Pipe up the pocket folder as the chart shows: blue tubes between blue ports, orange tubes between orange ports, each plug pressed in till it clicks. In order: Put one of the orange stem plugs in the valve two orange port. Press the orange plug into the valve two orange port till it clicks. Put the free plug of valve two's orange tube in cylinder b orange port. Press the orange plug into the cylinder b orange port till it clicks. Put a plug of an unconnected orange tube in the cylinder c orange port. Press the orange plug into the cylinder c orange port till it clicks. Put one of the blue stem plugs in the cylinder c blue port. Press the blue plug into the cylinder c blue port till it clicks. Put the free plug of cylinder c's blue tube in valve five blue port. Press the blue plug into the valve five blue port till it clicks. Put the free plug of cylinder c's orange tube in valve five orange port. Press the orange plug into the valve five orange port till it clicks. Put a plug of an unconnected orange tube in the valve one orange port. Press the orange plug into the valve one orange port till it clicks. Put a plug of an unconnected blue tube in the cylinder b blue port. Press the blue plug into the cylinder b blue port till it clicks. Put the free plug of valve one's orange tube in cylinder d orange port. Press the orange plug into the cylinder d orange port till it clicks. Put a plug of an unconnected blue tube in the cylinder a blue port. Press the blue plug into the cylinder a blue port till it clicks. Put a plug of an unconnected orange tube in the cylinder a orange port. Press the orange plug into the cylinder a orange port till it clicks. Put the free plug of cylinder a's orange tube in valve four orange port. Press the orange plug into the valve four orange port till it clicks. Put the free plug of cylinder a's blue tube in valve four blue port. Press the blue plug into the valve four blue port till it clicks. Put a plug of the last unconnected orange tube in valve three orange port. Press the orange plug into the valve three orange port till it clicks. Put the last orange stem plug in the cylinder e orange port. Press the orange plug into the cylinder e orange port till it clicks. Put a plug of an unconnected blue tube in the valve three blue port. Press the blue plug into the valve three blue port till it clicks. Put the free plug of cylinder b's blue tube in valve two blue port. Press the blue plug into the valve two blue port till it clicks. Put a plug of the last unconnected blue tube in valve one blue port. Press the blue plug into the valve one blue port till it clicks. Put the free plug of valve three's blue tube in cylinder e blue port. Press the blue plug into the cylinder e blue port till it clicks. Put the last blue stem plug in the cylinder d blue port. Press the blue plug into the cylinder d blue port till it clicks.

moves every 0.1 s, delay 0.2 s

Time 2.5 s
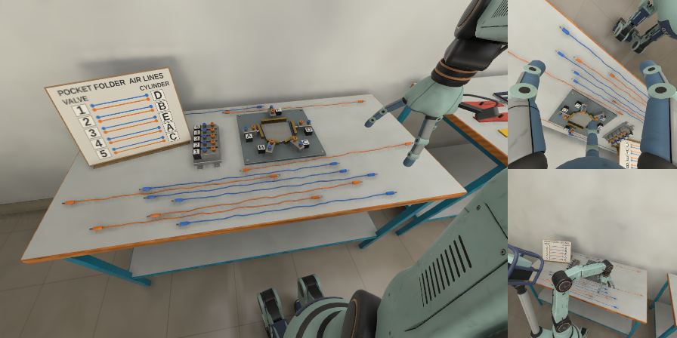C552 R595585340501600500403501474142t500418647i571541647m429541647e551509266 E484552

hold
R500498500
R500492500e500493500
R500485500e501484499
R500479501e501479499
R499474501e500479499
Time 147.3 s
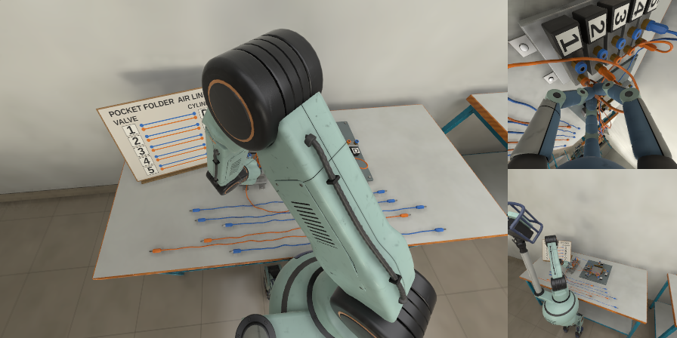C560 R506666346541574554549432555001t500496642i510503644m490504644e502537296 E495560

hold
hold
R500503501t500511492i475491483m524488482
R500505501t500510494i479492487m521490486
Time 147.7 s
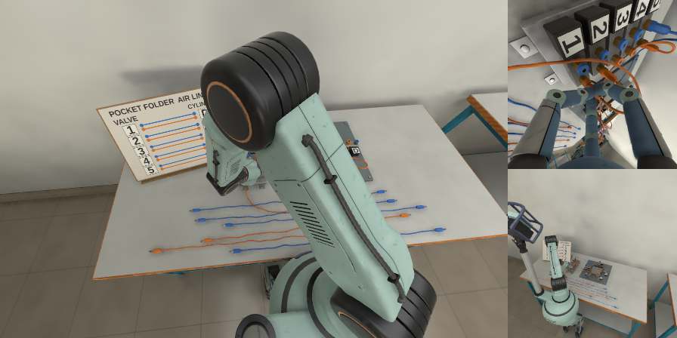C560 R506667346541574554549432555001t500496642i510504644m490504644e502538296 E495560

R500503501498500502500t500503498i493497496m507496496
R500500501495500504500t500498501i501500500m499500500
R502496502487500509500t500496501i503501500m497501500
R504492503480500514500
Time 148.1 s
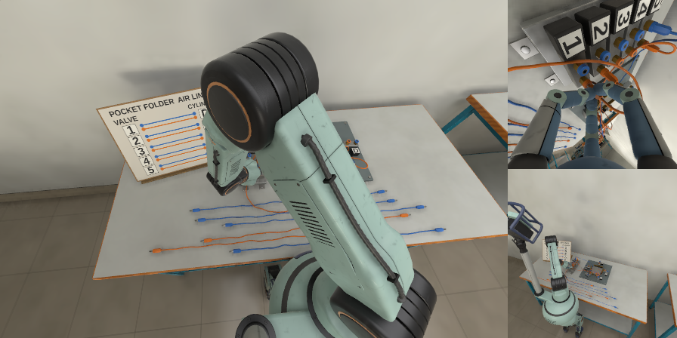C560 R506667347541574553550433556001t500497641i510504644m490504644e502538297 E495560

R504489504478500516500t500498500m499501500
R503490505480500515500
R502490505481500515500t500491504i503506502m499503502
R503491506482500514500i501505503
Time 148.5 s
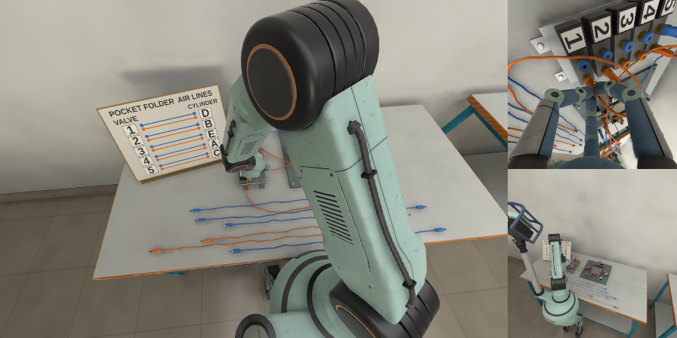C560 R507665347526591532559458569007t500493642i513504644m487505644e515530297 E495560

R503491507482500514500i501505503
R501494505486500512500t500502502i498500502m503499501
R499497503493500507500i496498501
Rt500504500i496498500m504498500
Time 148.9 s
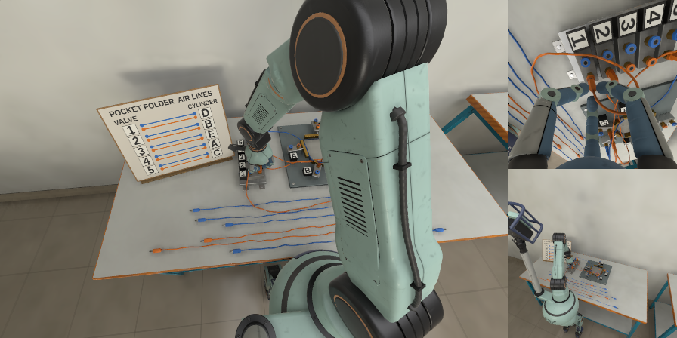C560 R508661348506600507565491576015t500485646i514508646m487508646e526527300 E495560

R500500500499500500500t500506500i495498500m505497500
Rt500506500i495498500m505497500
Ri495498500m505497500
Rt500506500i495498500m505497500
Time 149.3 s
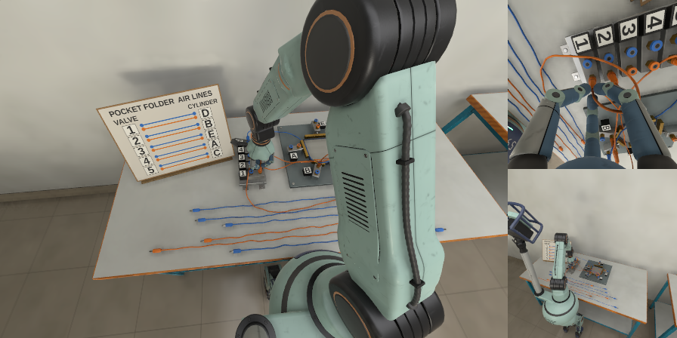C560 R507661349500600500565500576006t500490647i509505647m490506647e529527301 E495560

Rt500507499i494497499m507496499
Ri493497499m503499499
Rt500509496i491495495m510494495
Rt500519488i478488484m523486484
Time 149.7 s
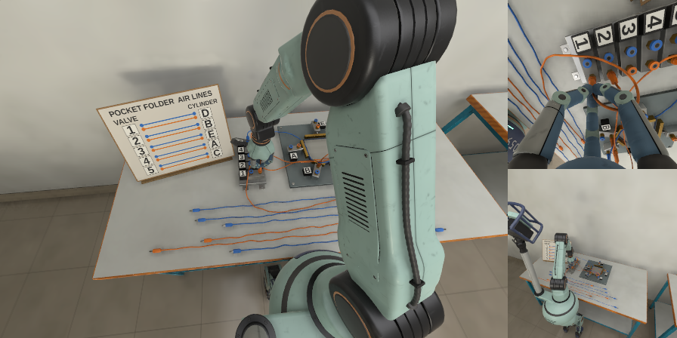C560 R507660349500600500565500576001t500493649i507504648m492505649e529527301 E495560

Rt500528481i468482472m533480472
R500504499t500531478i466480467m536478467
R499508499i467480468
R499511499t500530479
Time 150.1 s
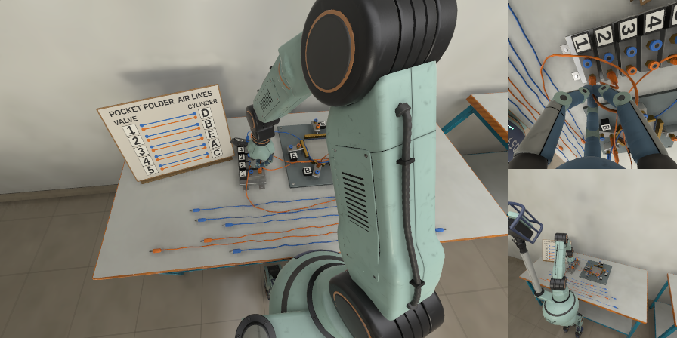C560 R507660349500600500565500576000t500495648i505504648m492506648e529527301 E495560

R500512499
R500513499t500526482i471482474m532480473
Rt500526483
Rt500522486i475484480m528482479
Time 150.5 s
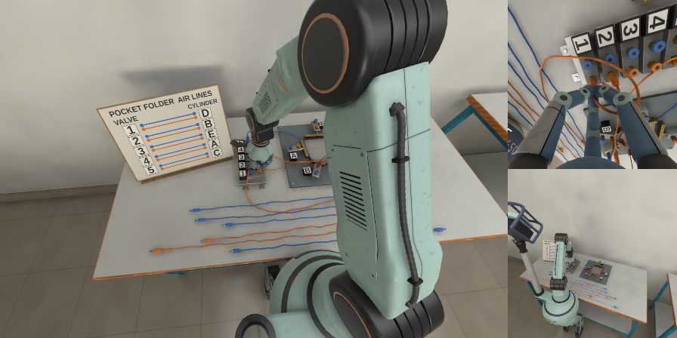C560 R507662349500600500565500576000t500495648i504504648m493506648e528529303 E495560

Rt500518489i480487485m523485484
Rt500514493i485490490m518488489
R500506500t500511494i488492492m515490491
R500500499t500499497i499498496m504496495
R500495499t500485499i512506499m491504498
R500492500t500483499i516508499m487506498
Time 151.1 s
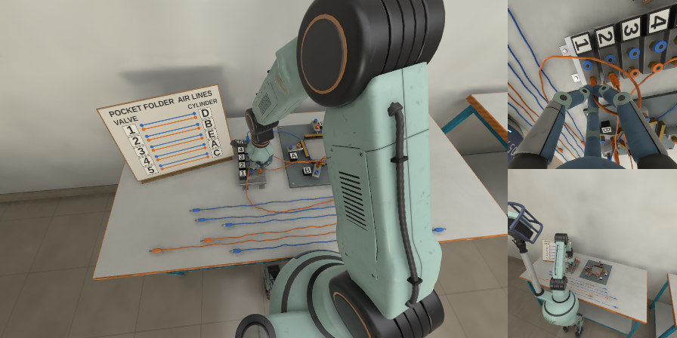C560 R507662349500600500565500576000t500495648i505504648m492506648e528529302 E495560

R500484500t500483500i516509499m486507499
R500476500t500492500i510506500m491505500
R500470500i504502501m496502501
R500468499i500500501
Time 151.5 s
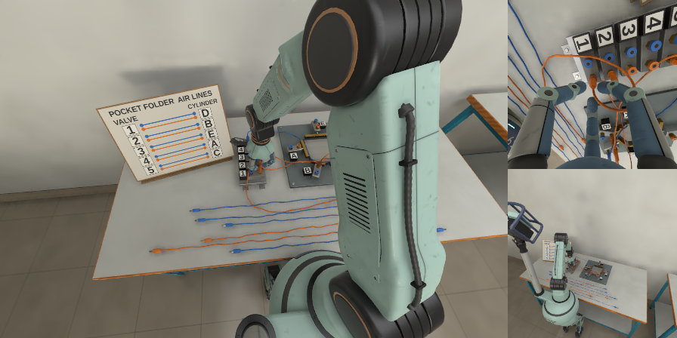C560 R507658348500600500565500576025t500479647i518510646m482510646e529526300 E495560

R500474499
R500488500m501500500
hold
hold
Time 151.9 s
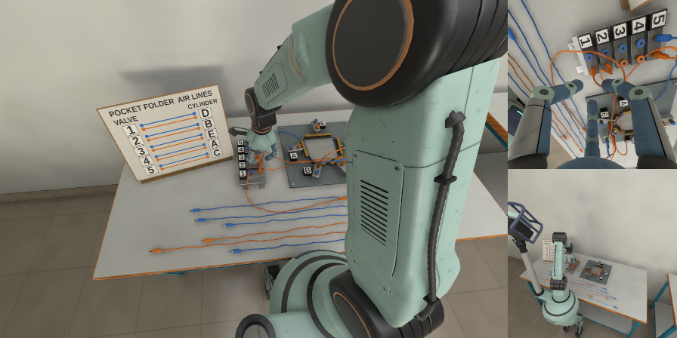C560 R507645348500600500565500576034t500475647i521512647m478512647e532520293 E495560

hold
R516501497499496499500
R533501495497490498500
R546501493494483496500
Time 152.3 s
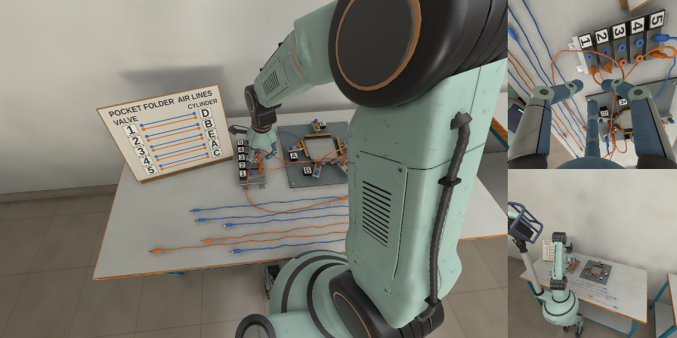C560 R507645348500600500565500576033t500475647i521512647m479512647e532520292 E495560

R554501492491477495500
R555502492489473494500
R553503492489471493500
R551504492489470492500
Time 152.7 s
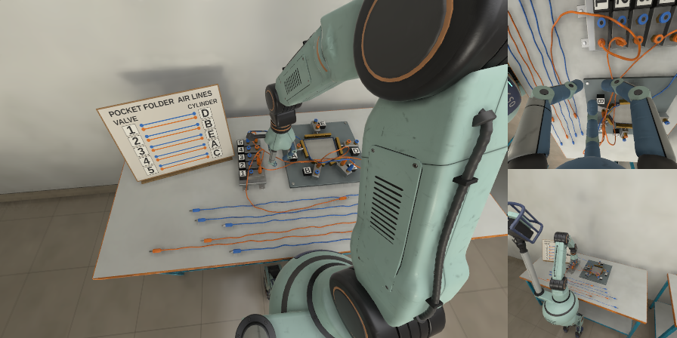C560 R526645345506600492545505589033t500476647i521512647m479512647e538519293 E495560

R549505492489469492500
R546506493488470492500
R545506493488469492500
R544506493489469492500
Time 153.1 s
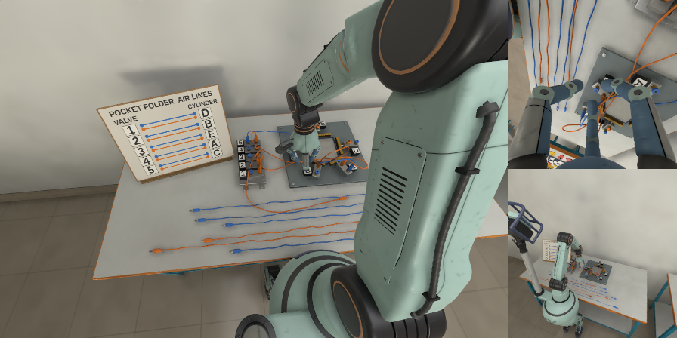C560 R549647340521596482503518598033t500476647i521512647m479512647e544520296 E495560

R544506492489469492500
R542507493489470492500
R543508493489469492500
R543509493489469492500
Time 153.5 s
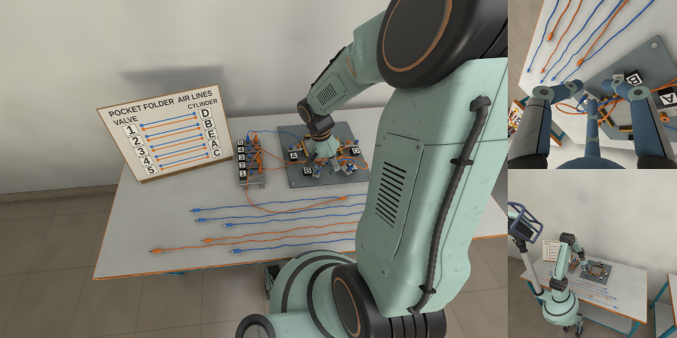C560 R569649337540589479463536585033t500476647i521512647m479512647e547522299 E495560

R544510492489469492500
R545513492489470492500
R548516491489469492500
R549521491489469492500
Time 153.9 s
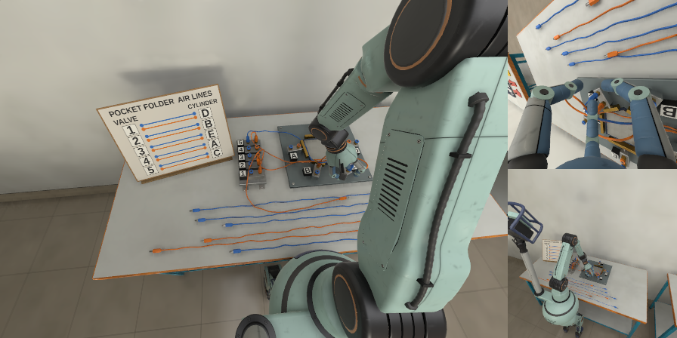C560 R588653333557581487435554553033t500476647i521512647m479512647e551524301 E495560

R551526491489470492500
R548531493491473494500
R542534495493478495500
R531535497496486497500
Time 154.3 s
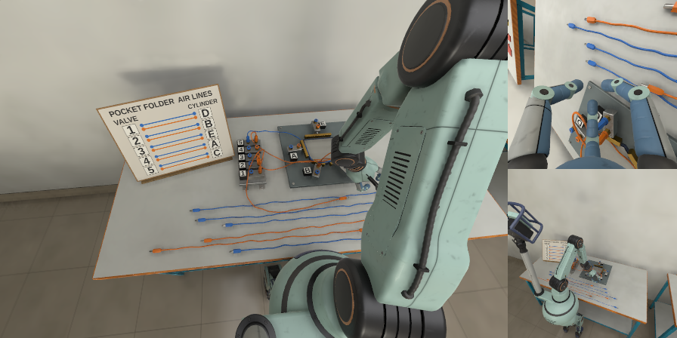C560 R610662329568573502427567510033t500476647i521512647m479512647e562531308 E495560

R519531500499494499500
R509519500
R502506500500499499500
R500500500
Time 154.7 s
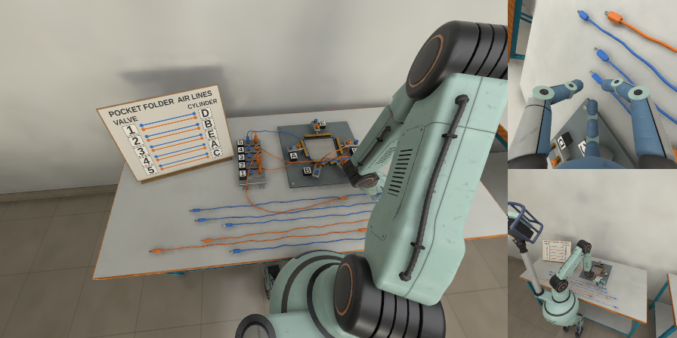C560 R624676327569571511430570489033t500476647i521512647m479512647e576544316 E495560

R500500500
R501501500
R507506501
R513512501
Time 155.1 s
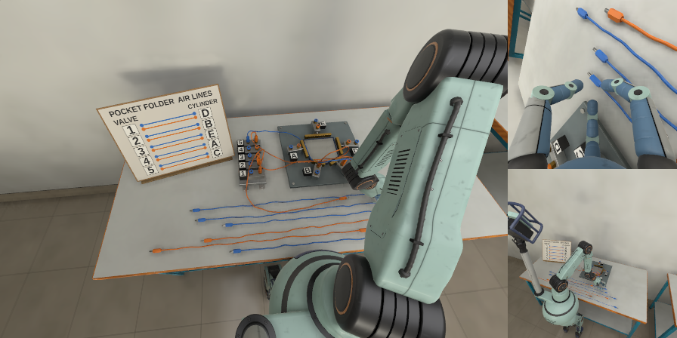C560 R625677327570571512430571488033t500476647i521512647m479512647e577546317 E495560

R514514501
R511511502t500506500i494497500m505497500
R507508501t500512500i489494500m511494500
R504506501t500510500i492495500m508495500
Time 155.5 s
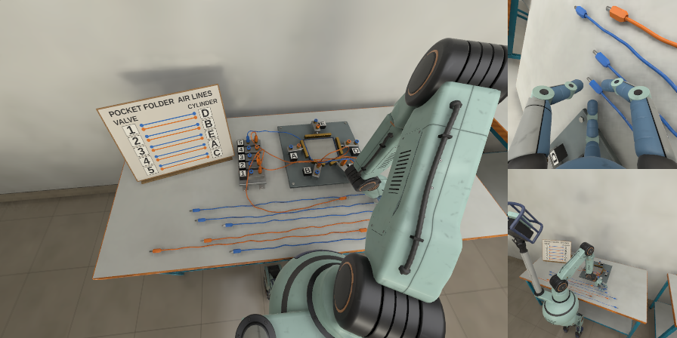C560 R630682328570571512430571488033t500476647i521512647m479512647e581550318 E495560

R501505500t500505498i493496497m507496497
R500504500t500510495i487493493m513493493
R500503500t500514492i481491488m519491488
Rt500513493i480491488m519492489
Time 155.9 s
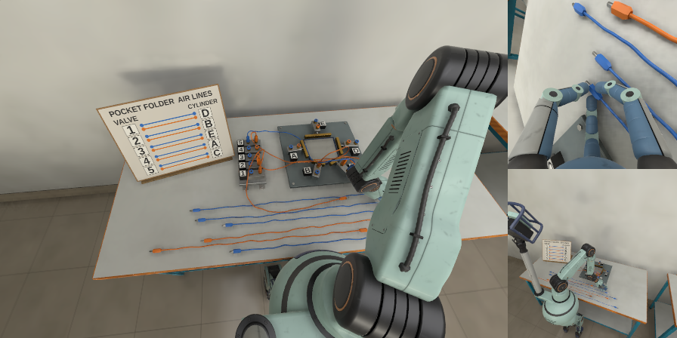C560 R632684328570571512430571488013t500486647i513506647m487506646e583553319 E495560

Rt500508496i481494489
Ri483495490
hold
Rm517496491
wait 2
R499489504500501502500
R496475508500502505500
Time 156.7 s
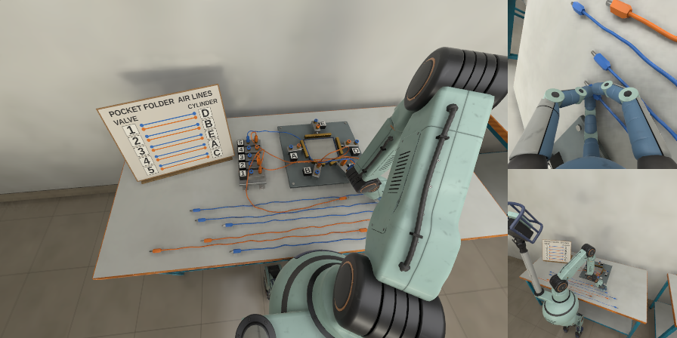C560 R632685328570570512431571488002t500493643i510501644m490502644e583553319 E495560

R489463509500503513500t500507496i482496490
R481459508500504521500
R479464506501505522500
R481474504501504520500
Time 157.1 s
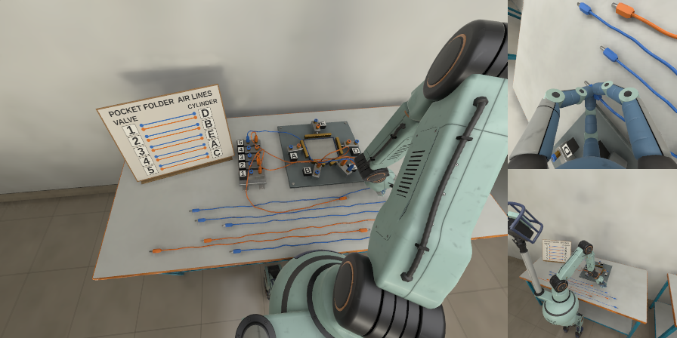C560 R628673331560579510421561491002t500494642i510502644m490502644e580541312 E495560

R484483504501503517500m517495490
R487487503501503514500
R488490502500502512500
R489492501500502511500
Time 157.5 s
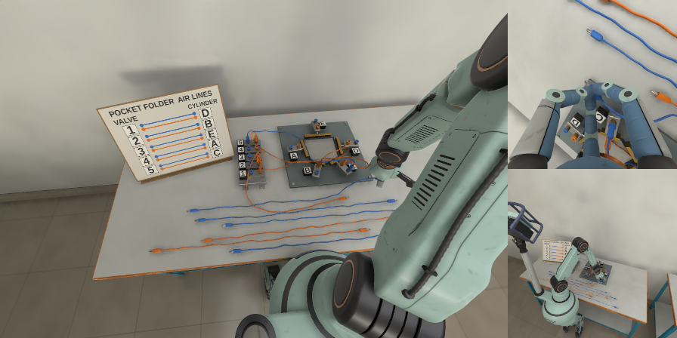C560 R620663333537593509407537497002t500494642i510502644m490502644e576526298 E495560

R489493501500502512500t500507496i482493489m517493490
R488493500500503512500
R484492500501503515500
R479490500501504519500
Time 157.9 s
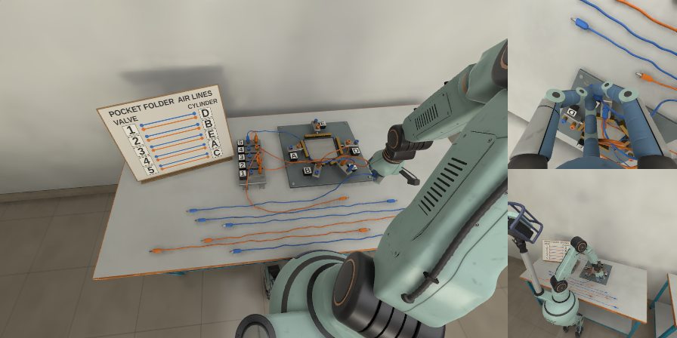C560 R615659334521597509402521501002t500494642i510502644m490502644e576522293 E495560

R474490501501505524500
R468490501501505529500
R464491503502506531500
R461494504502506532500m518494490
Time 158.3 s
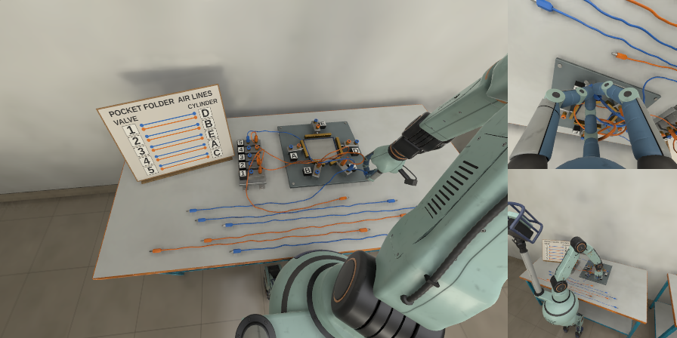C560 R604655334492599510401491508002t500494642i510502644m490502644e578520290 E495560

R459499507501506531500
R456504510501506531500
R456510514501505526500
R460517517501504519500
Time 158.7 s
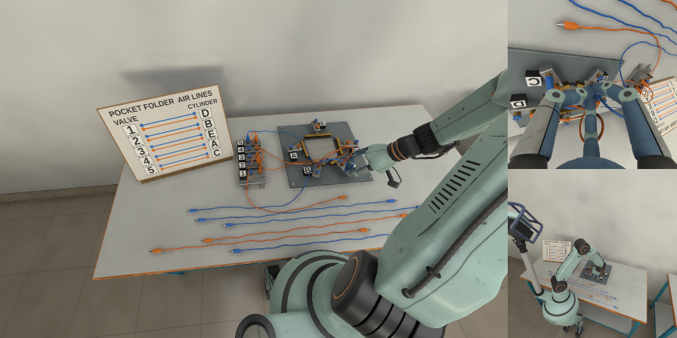C560 R585653337450585516416448515002t500494642i510502644m490502644e584524292 E495560

R470521516500502511500t500508496
R483522512
R492517507
Ri481493489
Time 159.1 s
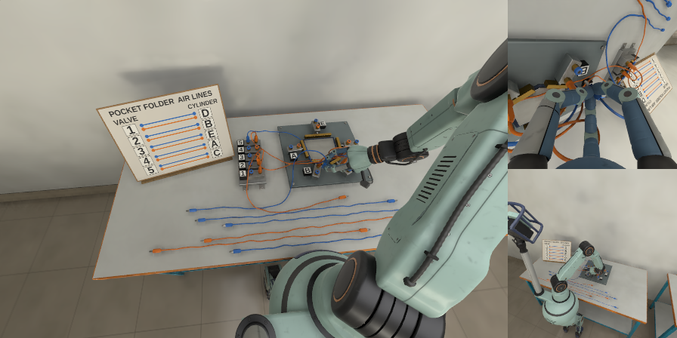C560 R570660344433571519431430518001t500494643i510502644m490502644e588535302 E495560

Rm518493489
hold
hold
R502505497499500500500
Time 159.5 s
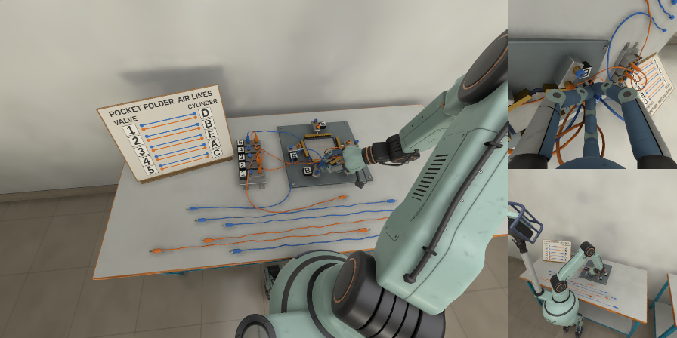C560 R569663346432571519431430518001t500494643i510502645m490502645e588539306 E495560

R503509495
R502508497
R499504501
R497503503
